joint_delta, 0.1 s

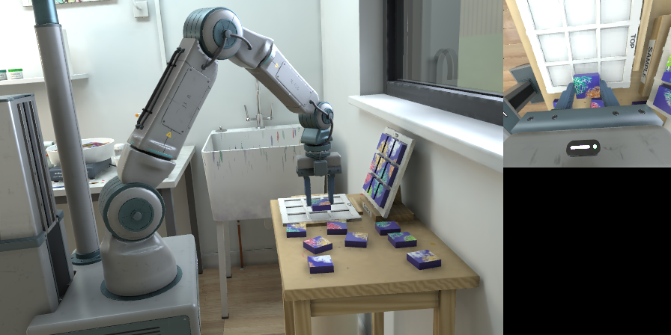R joints -17 28 11 105 -7 48 -51, 506 210 56, 0 0 -100, 99 -13 1, 47. Torso joints 434. Camera 201 -848 434, 12 96 -25, 99 -14 -8

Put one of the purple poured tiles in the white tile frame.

R489506502492499501513495
